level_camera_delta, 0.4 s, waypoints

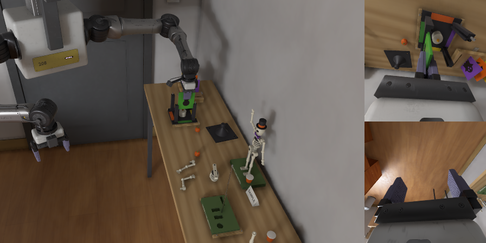R -410 899 930, 0 100 0, 82 0 57, 94. L 92 995 1476, 0 100 0, -23 0 97, 3. Base. Camera 1166, 4 62 79, 100 -7 0

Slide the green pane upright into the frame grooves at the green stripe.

L500568500499501500497 B500500500
